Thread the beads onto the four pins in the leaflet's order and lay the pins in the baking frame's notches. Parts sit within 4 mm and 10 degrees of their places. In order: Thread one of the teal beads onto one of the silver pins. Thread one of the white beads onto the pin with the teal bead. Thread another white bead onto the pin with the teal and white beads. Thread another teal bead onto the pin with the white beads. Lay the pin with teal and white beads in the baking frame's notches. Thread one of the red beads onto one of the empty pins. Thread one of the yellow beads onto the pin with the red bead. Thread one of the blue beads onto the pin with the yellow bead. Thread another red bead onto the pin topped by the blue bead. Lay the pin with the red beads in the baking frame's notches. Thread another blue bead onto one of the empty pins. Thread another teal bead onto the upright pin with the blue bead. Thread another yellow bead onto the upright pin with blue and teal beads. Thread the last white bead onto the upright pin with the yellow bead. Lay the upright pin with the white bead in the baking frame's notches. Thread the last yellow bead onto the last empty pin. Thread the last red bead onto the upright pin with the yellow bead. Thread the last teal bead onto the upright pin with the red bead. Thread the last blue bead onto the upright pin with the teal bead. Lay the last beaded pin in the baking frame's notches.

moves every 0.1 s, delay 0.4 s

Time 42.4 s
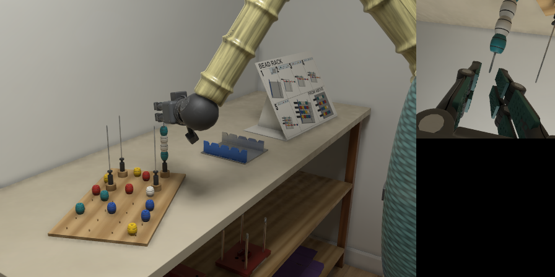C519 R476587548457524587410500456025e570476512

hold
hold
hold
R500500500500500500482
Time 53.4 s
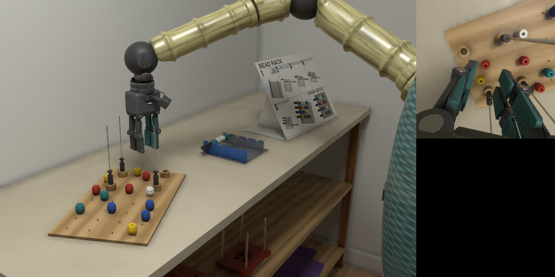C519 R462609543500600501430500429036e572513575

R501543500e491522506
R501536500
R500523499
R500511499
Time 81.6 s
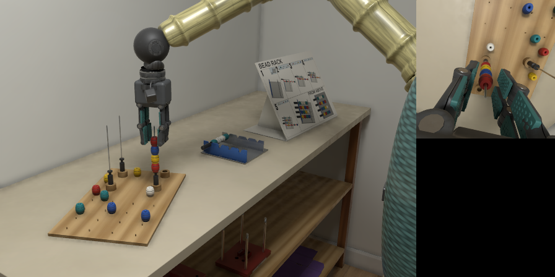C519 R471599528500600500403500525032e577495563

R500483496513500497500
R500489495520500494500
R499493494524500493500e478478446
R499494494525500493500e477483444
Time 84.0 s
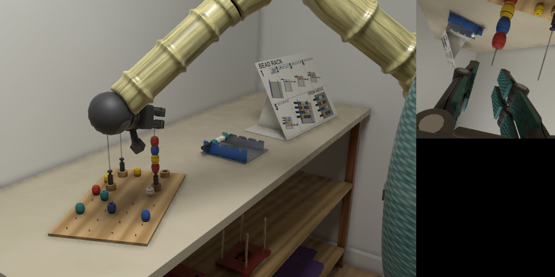C519 R470584522523531592403500524028e549497504

R500500500
R500500500500500500492
hold
hold
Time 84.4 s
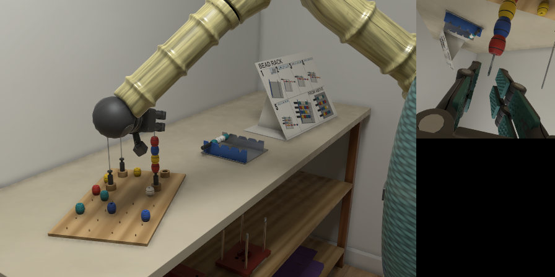C519 R471588527523530592403500525026e548497506

hold
R501499500500500500482
Re501500505
R500500500
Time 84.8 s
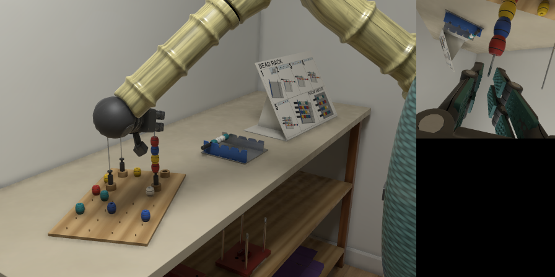C519 R471588528523530592403500524018e548497506

hold
R500500500
hold
hold
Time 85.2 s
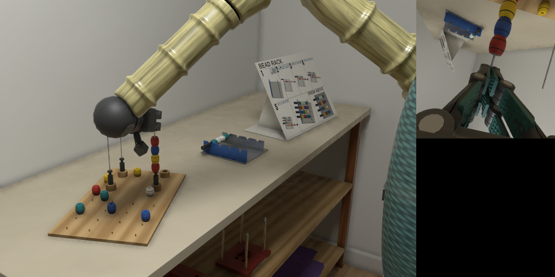C519 R471588528523531592403500524001e548497507

hold
R500491500
R500482501499500501500
R503474503498500501500
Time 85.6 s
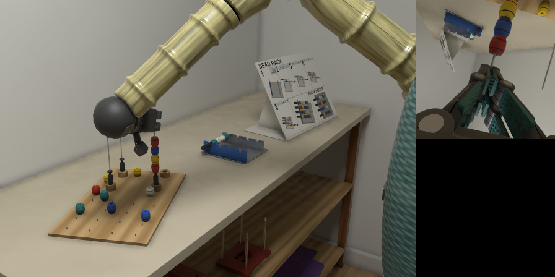C519 R471588528523530592403500524001e548498507

R506472508496501501500e516482512
R512481517493502502500e519483527
R518494527489503503500e523484539
R522505533486503504500e524487545
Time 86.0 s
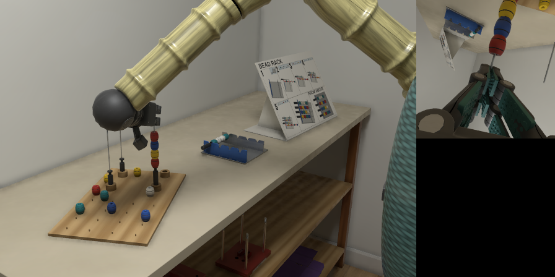C519 R471583528523532592403500524001e550495507

R523511534485504505500e525491549
R522513533485504505500e526494550
R522514533485504505500e528497551
R523514533485503505500e530499551
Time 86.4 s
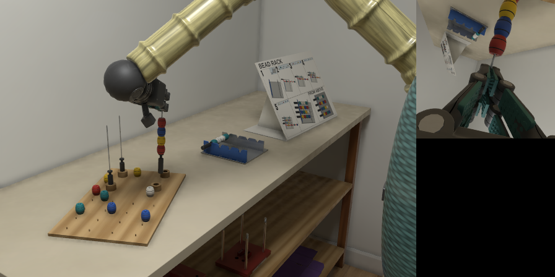C519 R477577537524544587404500527001e558488517

R523513533485503505500e532501551
R522513533485504505500e534503550
R522514533485504505500e536507550
R522514533486503506500e538509549
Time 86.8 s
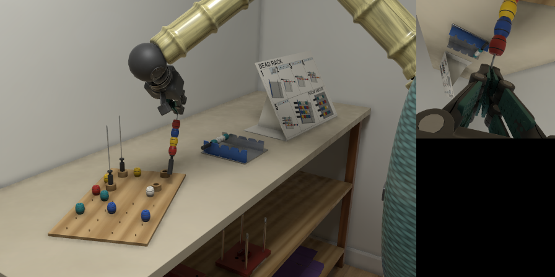C519 R487583551525563573405499533001e569485539

R522513533486503506500e540511548
R523513533485504506500e542514547
R523514533486504506500e543517545
R522514534486503507500e545519544
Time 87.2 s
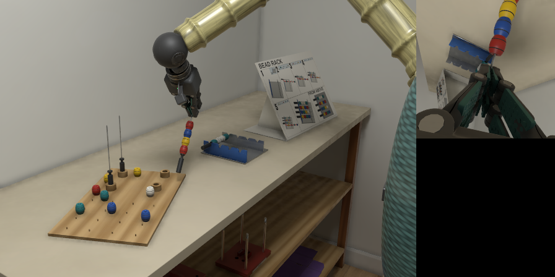C519 R496590566523580556407500537001e584486560

R522513533486503507500e545521541
R522512533486503507500e546524538
R522513533486503507500e546527536
R522513533486504507500e546529533
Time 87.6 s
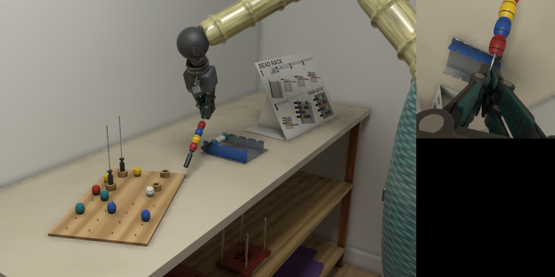C519 R506596580517591537409500542001e602492581

R522513533486504507500e546531530
R521513532487503508500e545532527
R521512531488503508500e543532523
R520511529489503507500e539531519
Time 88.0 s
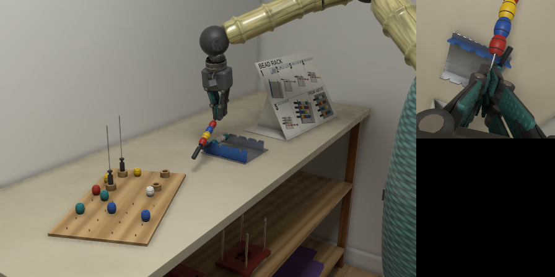C519 R516602595508598516412500547001e621502598

R518510526489503506500e534528515
R515509523491503506500e529525512
R513508521492502505500e525524510
R512507518493502505500
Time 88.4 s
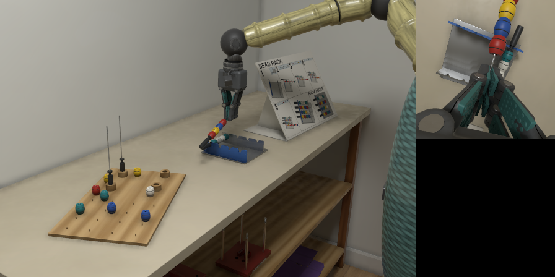C519 R525608609497600496414500551001e641516609

R511506516494502504500
R509505513495501503500
R507503510495501503500
R505502508
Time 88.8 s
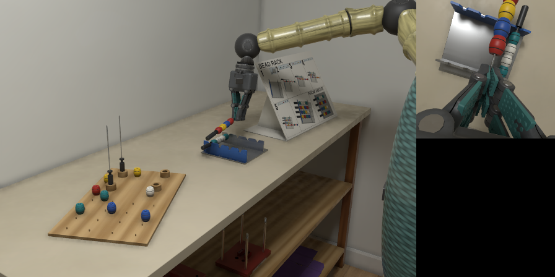C519 R532612619489598483416500554001e654528615

R504502505498500502500
R502501502
hold
hold
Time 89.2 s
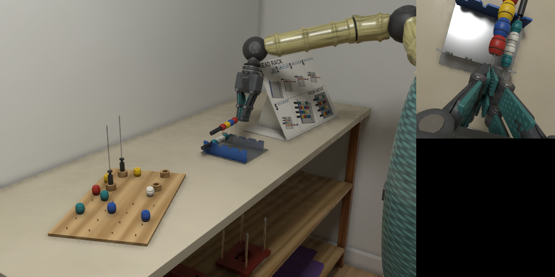C519 R535614625484596476417500556001e660534617

hold
hold
R500499499
R500498498
